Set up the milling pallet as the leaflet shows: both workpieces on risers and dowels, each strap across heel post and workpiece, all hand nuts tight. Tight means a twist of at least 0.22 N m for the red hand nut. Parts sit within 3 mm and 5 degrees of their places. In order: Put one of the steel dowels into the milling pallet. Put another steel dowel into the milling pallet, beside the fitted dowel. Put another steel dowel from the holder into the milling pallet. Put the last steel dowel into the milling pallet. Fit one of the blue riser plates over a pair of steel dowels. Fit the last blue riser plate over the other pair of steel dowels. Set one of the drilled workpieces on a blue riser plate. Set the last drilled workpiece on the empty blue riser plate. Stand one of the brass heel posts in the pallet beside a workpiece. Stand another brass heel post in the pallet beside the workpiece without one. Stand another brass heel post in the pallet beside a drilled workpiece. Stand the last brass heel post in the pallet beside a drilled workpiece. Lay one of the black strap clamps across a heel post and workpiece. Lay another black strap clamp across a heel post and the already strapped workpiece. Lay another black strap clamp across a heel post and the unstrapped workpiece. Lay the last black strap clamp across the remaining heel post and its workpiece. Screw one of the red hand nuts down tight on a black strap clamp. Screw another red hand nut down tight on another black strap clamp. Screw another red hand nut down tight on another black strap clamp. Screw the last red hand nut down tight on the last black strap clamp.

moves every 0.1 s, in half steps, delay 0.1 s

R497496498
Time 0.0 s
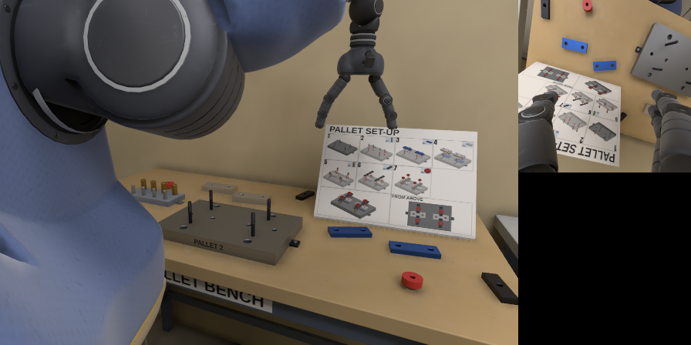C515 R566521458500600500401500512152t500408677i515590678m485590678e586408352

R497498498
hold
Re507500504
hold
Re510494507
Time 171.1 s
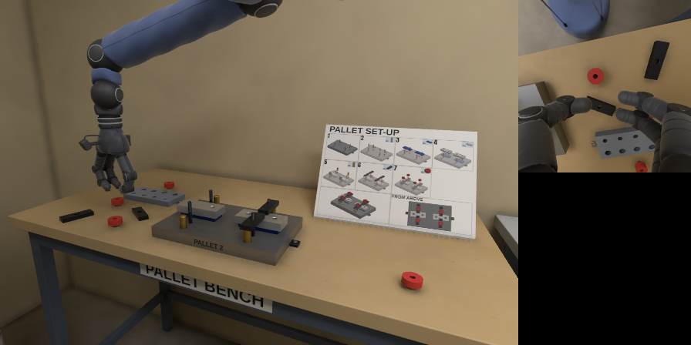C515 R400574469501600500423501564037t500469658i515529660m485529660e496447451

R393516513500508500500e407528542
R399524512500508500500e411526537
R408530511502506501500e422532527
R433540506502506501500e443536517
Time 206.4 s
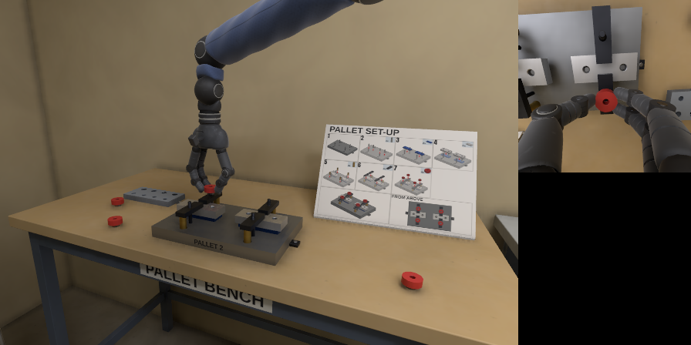C515 R471570470500600500432500573027t500475676i515524678m485525677e547448405

R496496499500596500500e506512492
R496496499500596500500
R496496499500598500500
R496496499500598500500e501514496
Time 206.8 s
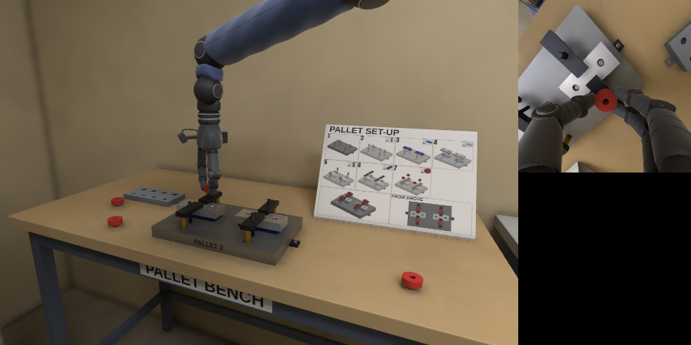C515 R471570470500600499487501599027t500475676i515524678m485525677e547451404

R497496501501580498500t500509497i500494498m500494498
R497496501501548498500t500501500i500499500m500499500e500496500
R498496499502520501500t500499500i500501500m500501500e500488500
Rt500498500i500503500m500503500
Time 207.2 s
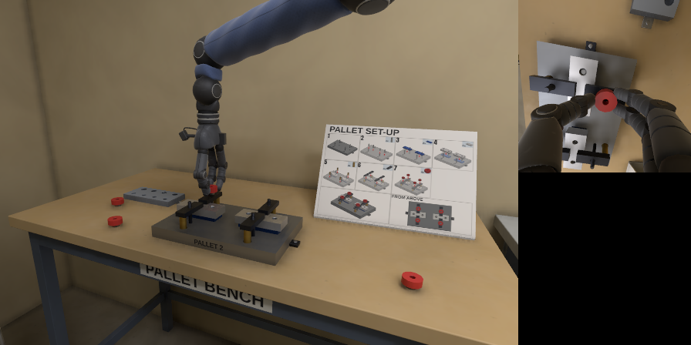C515 R470570470500600500535500594030t500473677i515525678m485525678e547450405

Rt500497500i500504500m500504500
Ri500504500m500504500
Rm500502500
Rt500498500
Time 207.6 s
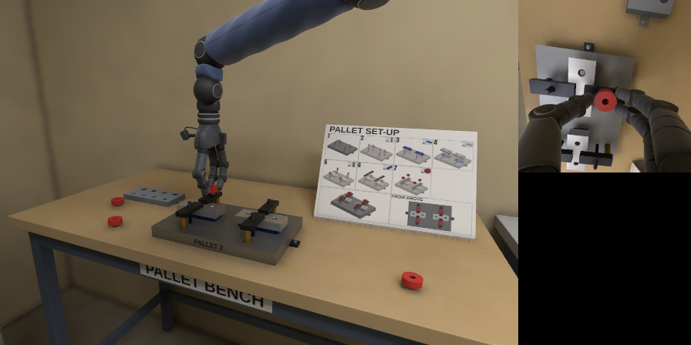C515 R470570470500600500535500594038t500469677i515529678m485529678e547450404

Ri500501500
Rm500501500
R498496496i500501500
hold
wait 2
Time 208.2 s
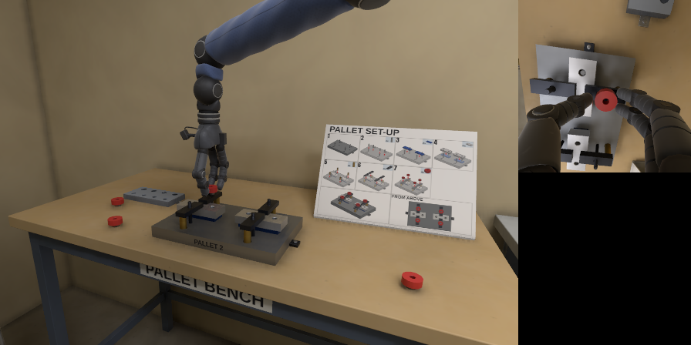C515 R470570470500600500535500594039t500468677i515530678m485530678e547450404

R498498499501460498500
R498498499501420498500
R498496499500402500500e502486501
R498496499500400500500
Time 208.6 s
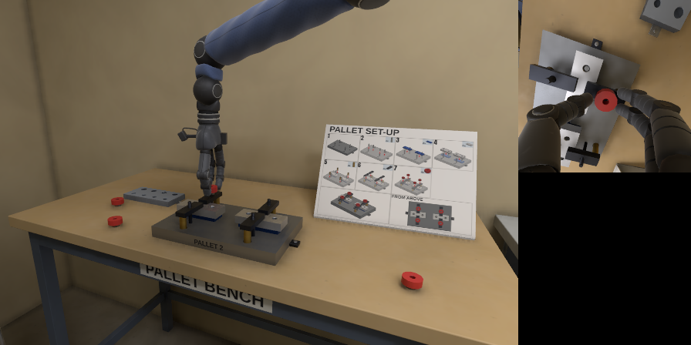C515 R471570470500600500490500599039t500468677i515530678m485530678e547448404

R499496497500400500500
R499494497500400500500e500488500
R498498499501402498500
R497498501501402498500
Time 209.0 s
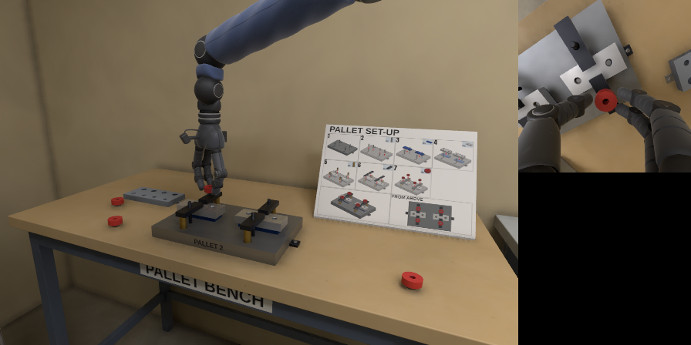C515 R471570470499600500432499573039t500468677i515530678m485530678e547446405

R498498499500400500500e497488505
R500496500500400500500
R499496502500402500500
R498498499501402498500e497490505
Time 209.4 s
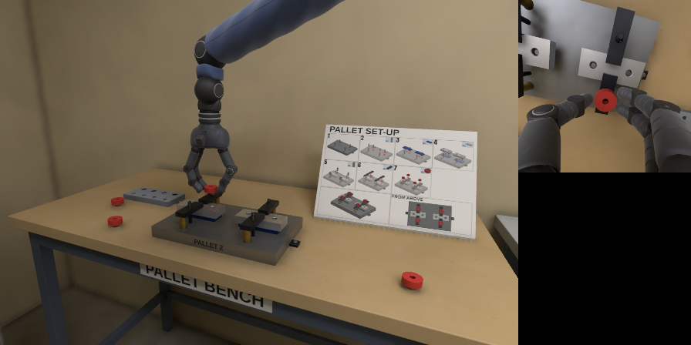C515 R471570471499600500400499501039t500468677i515530678m485530678e546443406

R497496501501400498500
R496496499500400500500e496486507
R496498499500400500500
R496496499500402500500e497488505
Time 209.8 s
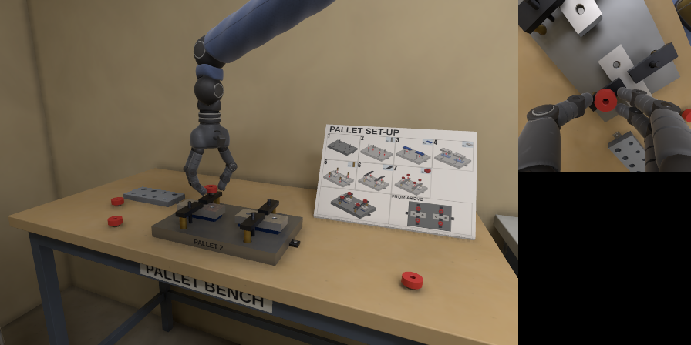C515 R471570471500600500425500433039t500468677i515530678m485530678e545440408

R497498498500402500500
R496496499500400500500e496482507
R497496498502400501500
R496496499502402501500
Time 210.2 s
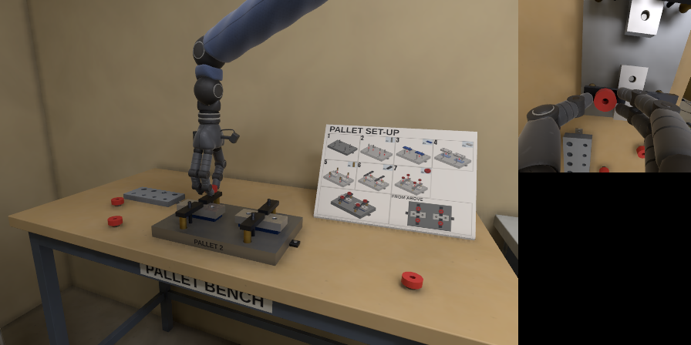C515 R471570471500600500489500401039t500468677i515530678m485530678e544436409

R495498497501402498500e497486505
R497496498501400498500
R495496497500400500500
R497498498500400500500e494488506
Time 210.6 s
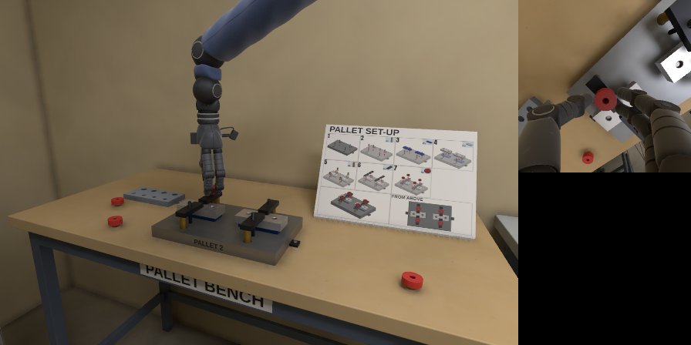C515 R470570471500600500558500418039t500468677i515530678m485530678e543433410

R497498498500402500500
R498496496500402500500e494482506
R498494496500400500500
R496498495500400500500
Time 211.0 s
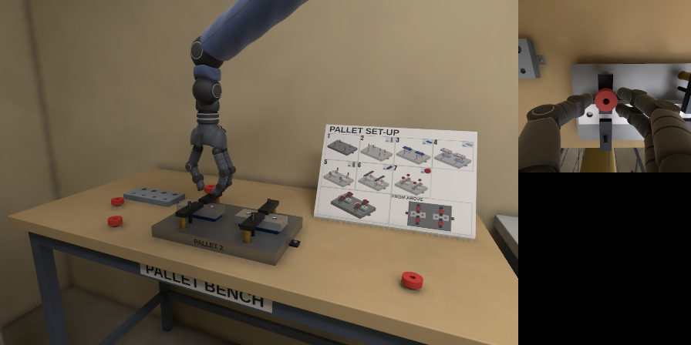C515 R470570471500600500595500469039t500468677i515530678m485530678e542429412

R496498495500402500500t500506499i500495500m500496500e494484506
R498496496500402500500
R498496496500402500500t500505500m500496500
R498498496500434500500t500504500i500501500m500496500
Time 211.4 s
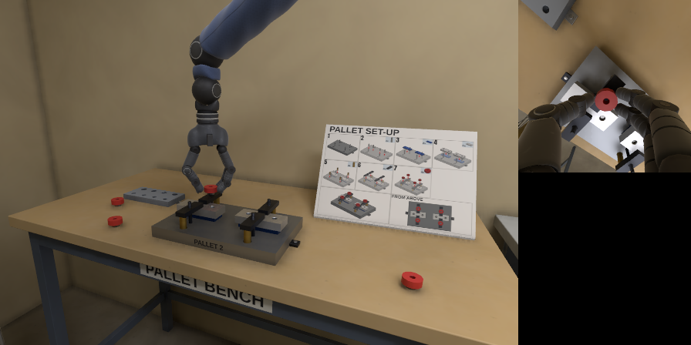C515 R470570470500600500588500548032t500473676i515528678m485527678e540426413

R498496499500472500500t500499500i500499500m500501500
Rt500504498i500495498m500497499
Rt500510497i500491498m500493498
R497498498500504500500t500510497
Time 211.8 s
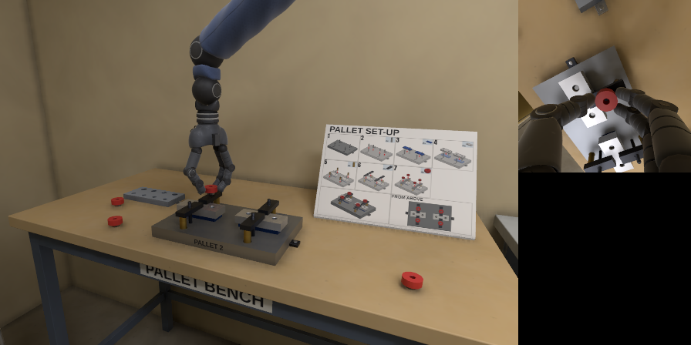C515 R470570470500600500581500559030t500474676i515527678m485526678e540425413

R497496498500534500500t500510497i500492498m500492498e506506494
R498496499500572500500t500511497i500491498m500492498
R497498501500592500500t500512496i500490497m500491497e506518494
R497496501500598500500t500513495i500489497m500490497
